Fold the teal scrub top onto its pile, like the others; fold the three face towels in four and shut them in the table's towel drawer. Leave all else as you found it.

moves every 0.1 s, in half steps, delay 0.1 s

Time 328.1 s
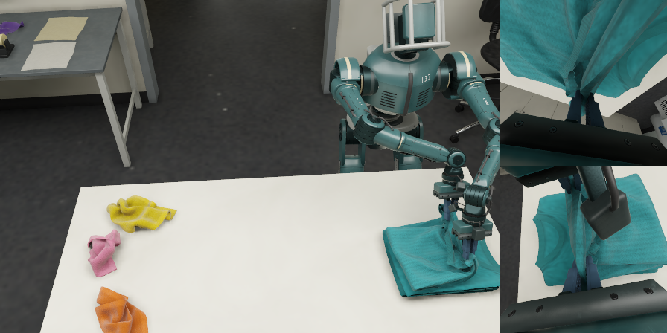C546 R661842514501586449401492486010e590775559 L664843474501591459599506515009e701787561

R526524504 L524524502502500498500e514504505
R522522502502500500500 L522522502
R518518501 L518518499
R514516501 L516518501502500500500
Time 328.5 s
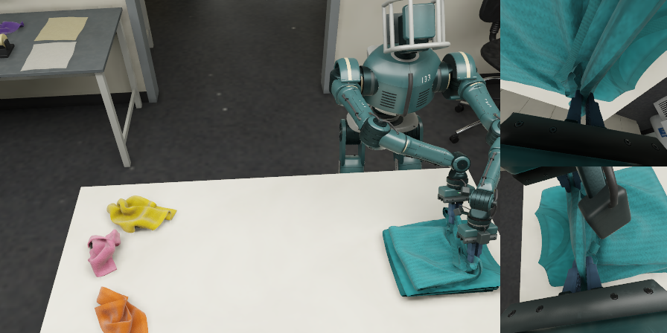C546 R666847515501587451401493485010e595780560 L669848475501592460599505515009e704789562

R512514503 L514514501
R510510501502502498500 L510512499
hold
L502502500
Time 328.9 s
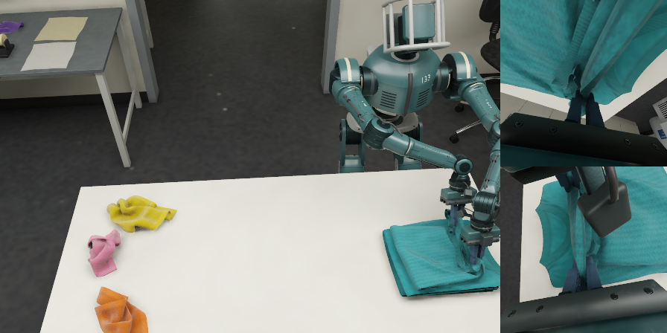C546 R669850515501587451401493485010e598782560 L672851475501592461599505516009e706790562

R502500502500500500500 L500500500
hold
hold
hold
